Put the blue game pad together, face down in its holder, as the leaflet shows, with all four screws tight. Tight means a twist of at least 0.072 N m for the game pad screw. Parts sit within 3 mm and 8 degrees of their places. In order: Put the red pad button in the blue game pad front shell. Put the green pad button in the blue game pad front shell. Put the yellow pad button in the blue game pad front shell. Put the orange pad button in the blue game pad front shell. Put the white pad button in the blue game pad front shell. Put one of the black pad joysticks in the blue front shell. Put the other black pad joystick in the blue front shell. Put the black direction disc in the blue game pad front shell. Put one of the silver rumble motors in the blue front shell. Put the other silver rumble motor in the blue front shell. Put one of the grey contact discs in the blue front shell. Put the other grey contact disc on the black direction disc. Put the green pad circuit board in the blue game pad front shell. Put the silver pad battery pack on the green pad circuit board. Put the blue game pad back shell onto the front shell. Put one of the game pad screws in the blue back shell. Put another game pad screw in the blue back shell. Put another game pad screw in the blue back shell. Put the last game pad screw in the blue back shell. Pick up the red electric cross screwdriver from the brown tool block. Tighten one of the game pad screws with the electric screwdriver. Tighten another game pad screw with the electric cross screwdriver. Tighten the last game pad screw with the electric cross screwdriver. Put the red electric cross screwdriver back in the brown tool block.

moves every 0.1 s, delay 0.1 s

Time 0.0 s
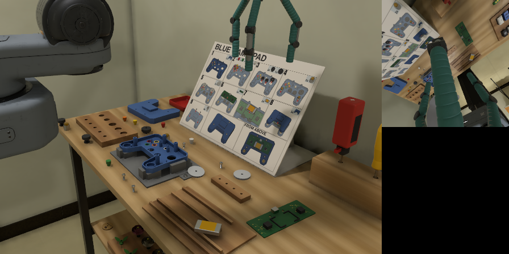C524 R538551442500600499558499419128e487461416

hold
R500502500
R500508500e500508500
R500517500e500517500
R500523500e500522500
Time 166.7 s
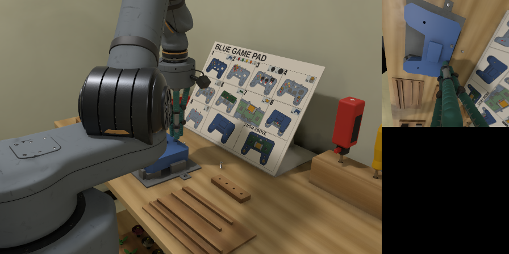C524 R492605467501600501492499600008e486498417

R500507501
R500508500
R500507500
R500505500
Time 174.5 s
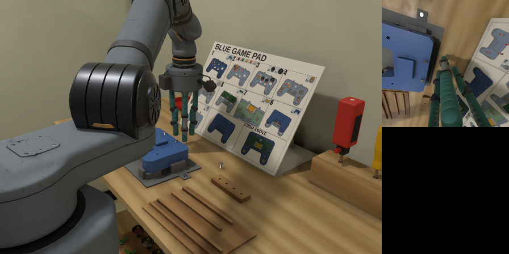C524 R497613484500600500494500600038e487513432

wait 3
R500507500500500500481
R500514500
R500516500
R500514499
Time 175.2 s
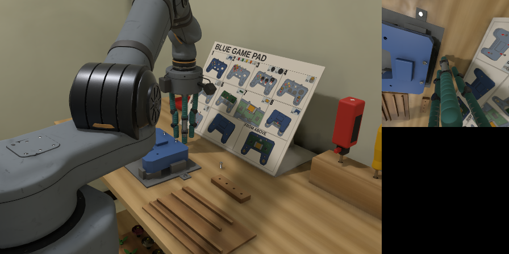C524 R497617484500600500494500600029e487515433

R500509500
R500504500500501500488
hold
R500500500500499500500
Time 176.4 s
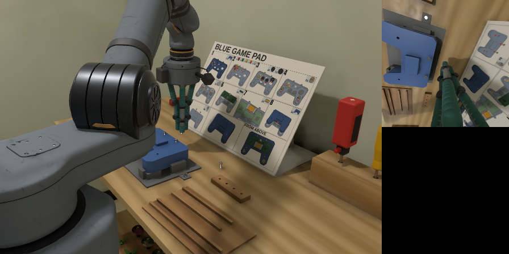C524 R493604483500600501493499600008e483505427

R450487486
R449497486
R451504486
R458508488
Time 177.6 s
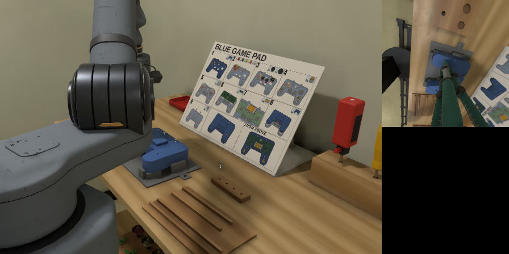C524 R463605475500600500493500600008e468499424

hold
R500502501
R500505501500501499500
R500507501
R499507500
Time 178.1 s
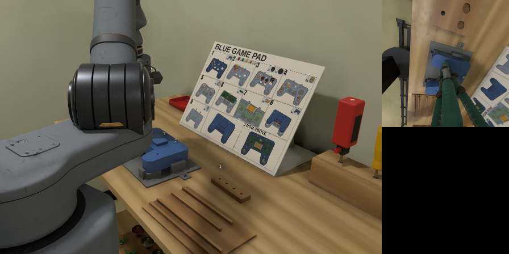C524 R463605475500600500494500600008e468500425

R500507500
R500507500
R500505500
hold
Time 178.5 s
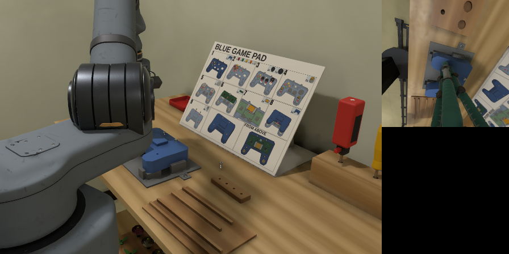C524 R463609475501600500494500600008e468501426

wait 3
R501500501
hold
hold
R501500502500500500505
hold
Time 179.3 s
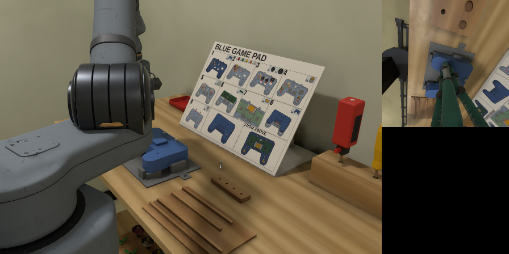C524 R463609475500600499494501600008e468501426

hold
hold
R500500499
hold
hold
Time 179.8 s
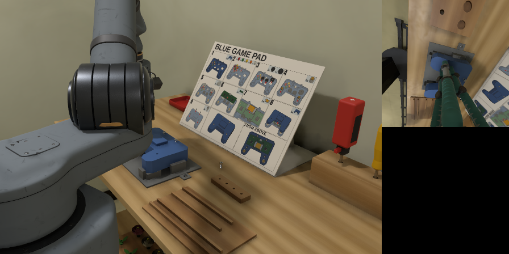C524 R463609475501600500494500600013e468501426

hold
hold
hold
R499500500
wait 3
R500490500
R503481499500500500525
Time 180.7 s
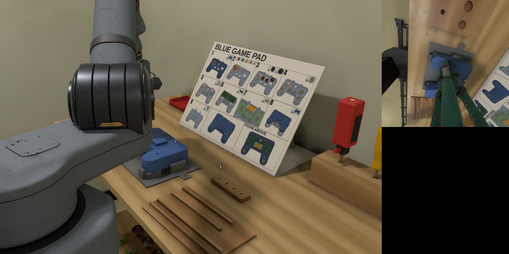C524 R463609475501600499494501600013e468501426

R518480493
R535484488500502500500
R548490485
R551495483499502500500
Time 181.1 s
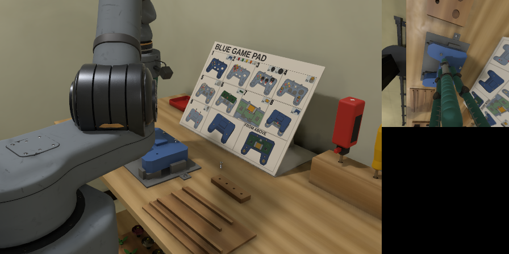C524 R473601472501600500495500600030e472497421

R551499483499503500500
R550500483500503500500
R551500483500503500500
R551501482
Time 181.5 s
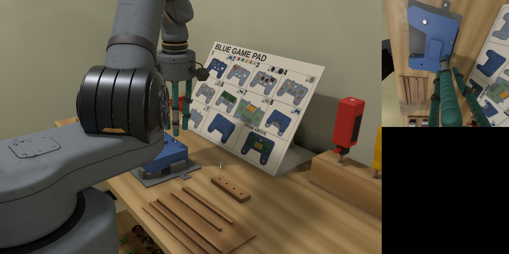C524 R495600464500600500499500600038e485495415

R551504483500502500500
R549509484500502500500
R541518486500503499500
R530526490
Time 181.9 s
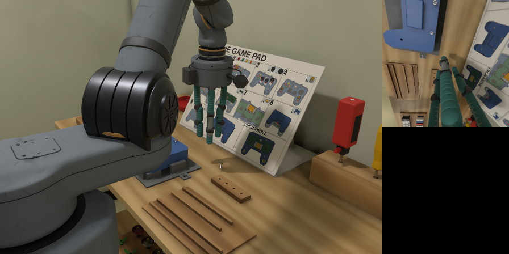C524 R518604456500600500503500600038e500497410

R515525495
R505520499500501500500
R500511500
hold
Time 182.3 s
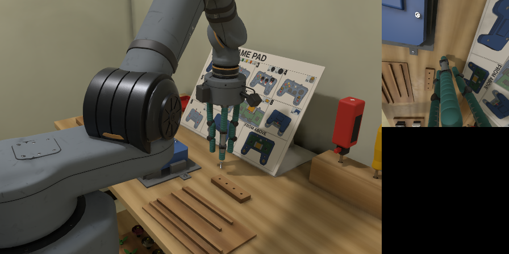C524 R522613455500600499504501600038e504502412

hold
hold
hold
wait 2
R500507501500500499481
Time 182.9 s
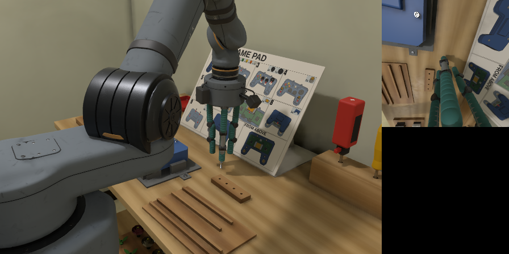C524 R522613455500600500504500600038e504501412

R500515502
R500518501
R501516501
R501509500501500500500
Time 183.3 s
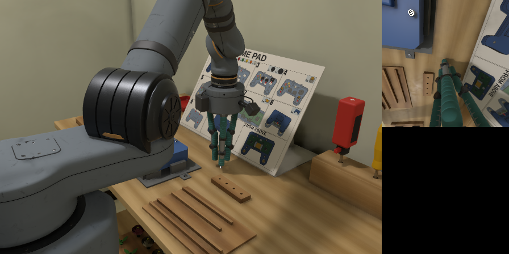C524 R522619455501600499504501600019e504504414

R500504500501501500487
hold
R500500500500499500500
R500500500
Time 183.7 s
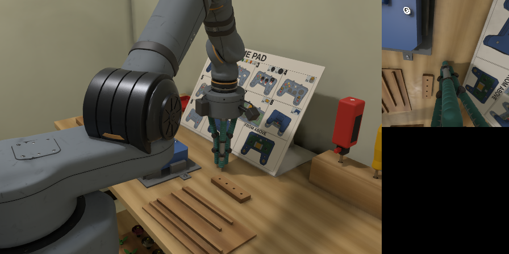C524 R522620455501600500505500600009e505505415

hold
hold
R500488500
R499475499
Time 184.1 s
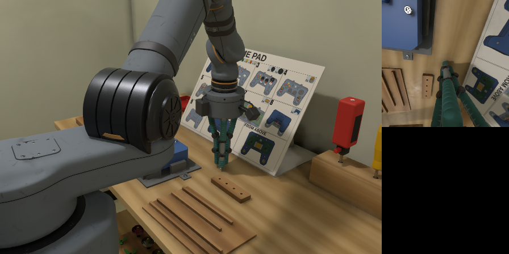C524 R522620455501600500504500600008e505505415

R494463499500499500500
R486459498500498500500e488479482
R474464496500497500500
R464473494499497500500
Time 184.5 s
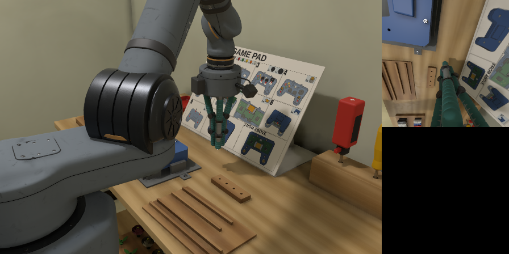C524 R518604455501600501502499600008e501498409

R455485493499497500500
R451493493499497500500
R451499493499497500500
R452502493499497500500
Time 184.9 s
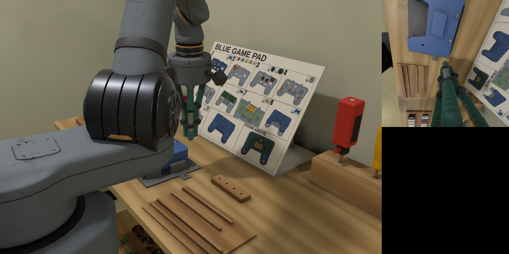C524 R496598452502600501497500600008e488489404

R456506493
R464509494500498501500
R479512497500498501500
R493514499
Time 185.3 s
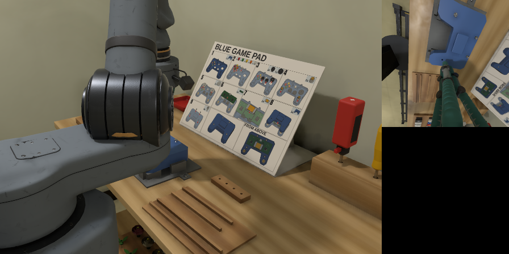C524 R481602449502600501494500600008e480488405

R500510500
hold
hold
hold
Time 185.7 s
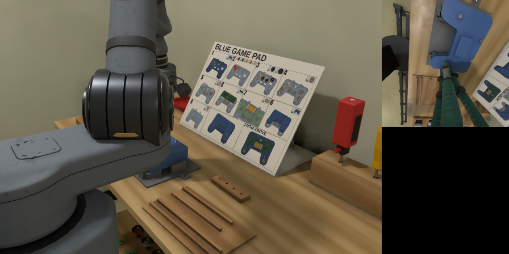C524 R481605449502600500494500600008e480489406

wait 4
R498501500
R497503501
R498506501
R499507501
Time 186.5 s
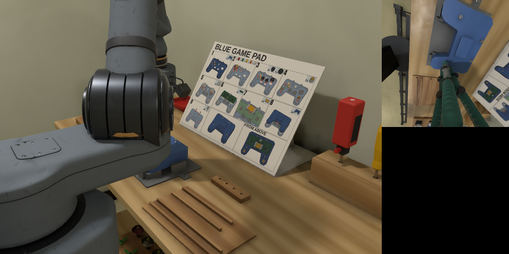C524 R481605449501600500494500600008e480489406

R500508500
R500507499
R501504500500499500500
hold
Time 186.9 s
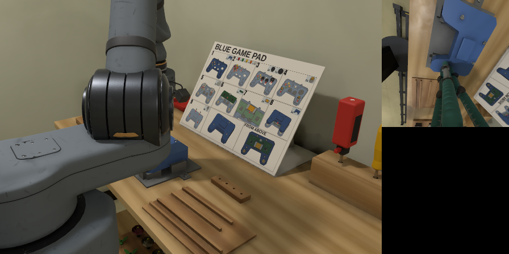C524 R480608450501600500494500600008e480491408

hold
R500500500
hold
R500500500500500500504
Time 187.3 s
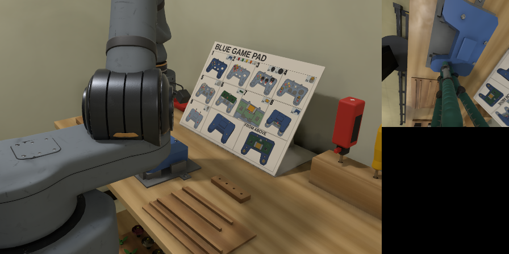C524 R481609450501600500493500600008e480491409

hold
hold
hold
hold
hold
